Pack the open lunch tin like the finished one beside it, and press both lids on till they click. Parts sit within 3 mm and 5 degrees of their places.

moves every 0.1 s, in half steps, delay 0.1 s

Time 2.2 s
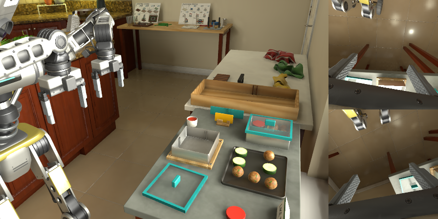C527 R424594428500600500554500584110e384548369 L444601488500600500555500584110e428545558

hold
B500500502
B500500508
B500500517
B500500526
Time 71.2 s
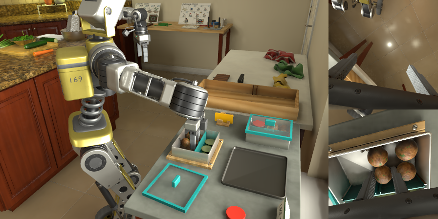C527 R524657475500600500540500592034e513576409 L466601596500600500468500595110e401544628

R499500494
R499500490
R497500492
R499500496500500500507
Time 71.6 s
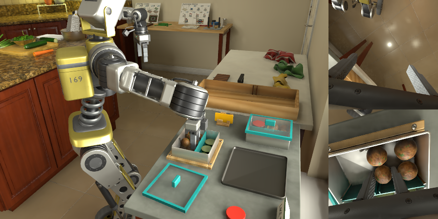C527 R524657474500600500540500592034e512576408 L466601596500600500468500595110e401544628

hold
R500500500
hold
hold
hold
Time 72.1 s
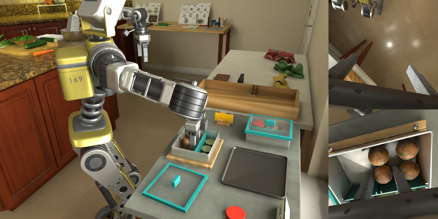C527 R524657474500600500540500592041e512576408 L466601596500600500468500595110e401544628

R500454500
R500416500500504500489
R495434497500524500500
R491478493500548502500
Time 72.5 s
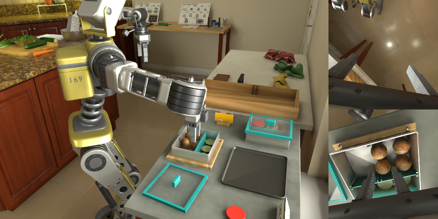C527 R524645473501600500547500589030e510572405 L466601596500600500468500595110e401544628

R489498492500560502500
R487500492500562500500
R489500494500560500500e495496495
R489500494500560500500
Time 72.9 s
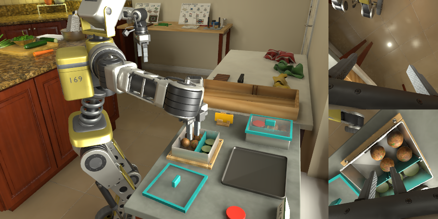C527 R521645472500600500580500559030e508572403 L466601596500600500468500595110e401544628

R489500494500562500500
R489500494500562500500
R491500493500560500500
R489500492500560500500
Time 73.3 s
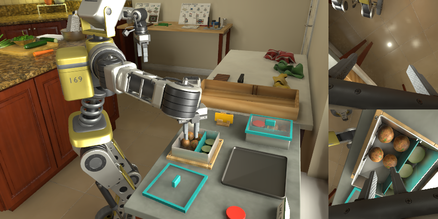C527 R519645470500600500598500518030e507573401 L466601596500600500468500595110e401544628

R489500492500562500500
R489500494500562500500
R489508494500556500500
R491518493500550500500
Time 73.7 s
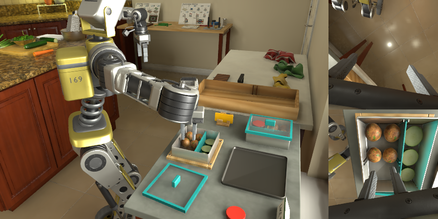C527 R516646469500600500595500469030e504574399 L466601596500600500468500595110e401544628

R495532497500530500500e502506502
R500544498e510506511
R503544504500502500500
R501538506
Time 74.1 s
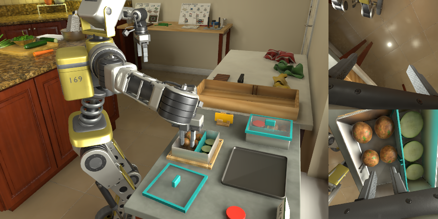C527 R516655469500600500592500460030e506576401 L466601596500600500468500595110e401544628

R503522510
R506508511
R506502513
R506500513
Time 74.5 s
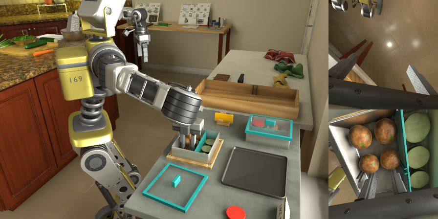C527 R517657471500600500592500460030e508577403 L466601596500600500468500595110e401544628

hold
hold
R499494496
R497490492
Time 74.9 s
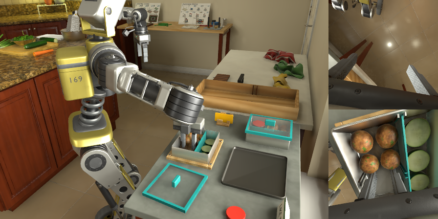C527 R518656471500600500592500460030e509577404 L466601596500600500468500595110e401544628

R497492494
hold
hold
hold
R500454500
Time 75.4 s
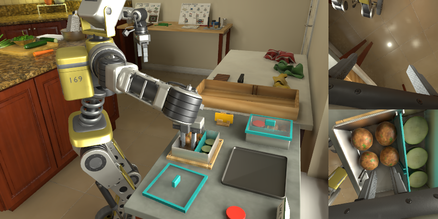C527 R517655471500600500592500460030e508577403 L466601596500600500468500595110e401544628

R505410505500496500500
R524416527500476500500
R546448552498454502504
R561476570498440502500
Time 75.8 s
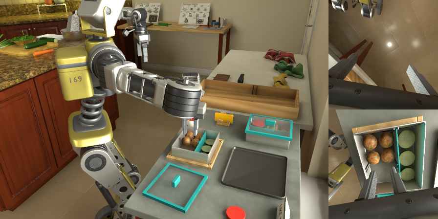C527 R522640476500600500597500477034e511572406 L466601596500600500468500595110e401544628

R566490575500436500500e558488576 Le500502500
R565498573502436500500e550492580
R565500573502436500500e544496579
R565500573500436500500
